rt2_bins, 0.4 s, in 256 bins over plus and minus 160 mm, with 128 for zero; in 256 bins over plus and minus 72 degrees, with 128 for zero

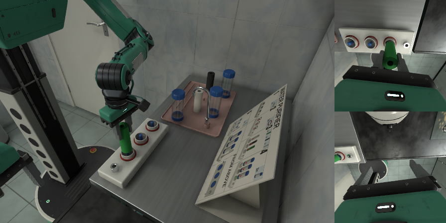R 466 -434 1065, 0 0 -100, 0 -100 0, 110. L 484 -102 960, -1 0 -100, -25 -97 0, 37. Base. Camera 798 -483 1429, -30 72 -63, 93 38 -1

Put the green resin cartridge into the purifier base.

0 128 128 128 128 128 128 0 128 128 105 128 127 128 191 128 128 128
